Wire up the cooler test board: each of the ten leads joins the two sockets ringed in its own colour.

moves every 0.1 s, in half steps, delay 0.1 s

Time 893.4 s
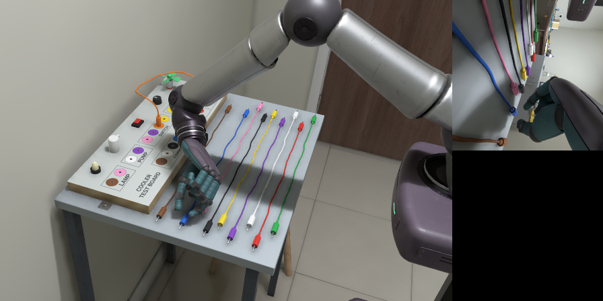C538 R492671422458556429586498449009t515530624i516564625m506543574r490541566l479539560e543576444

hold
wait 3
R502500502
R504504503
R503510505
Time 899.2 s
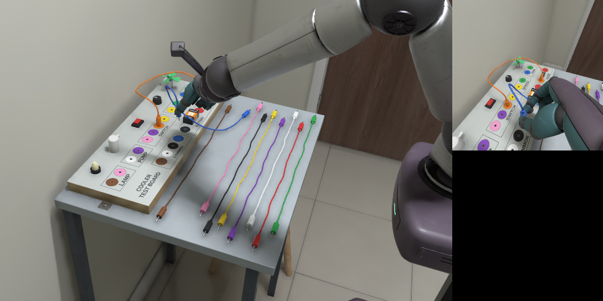C538 R485647477446583514525500597000t515537623i516558625m507545563r490543556l478542551e560550400

R503576519
R503552509
R504528503t501507498i501492497
Rt501503500i501495499
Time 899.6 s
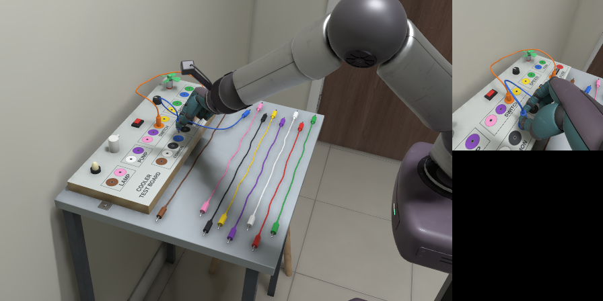C538 R485660482444583503506501600000t515537623i516558625m507545563r490543556l478542551e551561397

Rm500500501r500500501l501500501
hold
Rt500506498i501494498m500500502r500500502
hold
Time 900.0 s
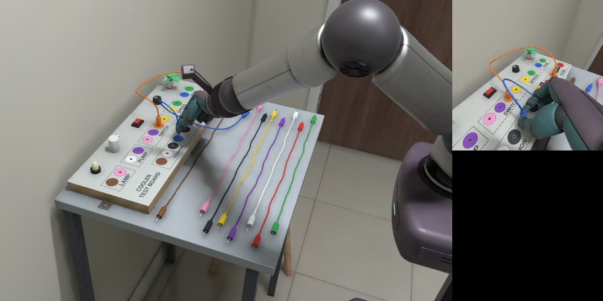C538 R485662482444583503506501600001t515535624i516558625m507545563r490543557l478542551e550563396

hold
R504500503
hold
hold
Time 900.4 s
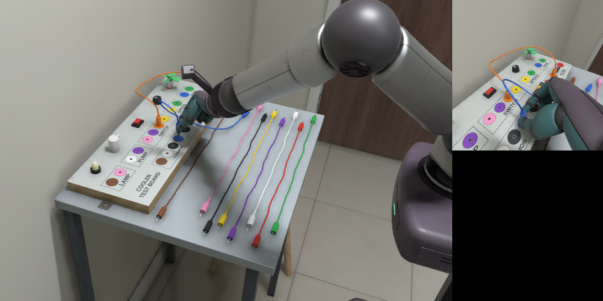C538 R485662482444583503506501600001t515536624i516558625m507545565r490543558l478542552e550563396

hold
hold
hold
hold
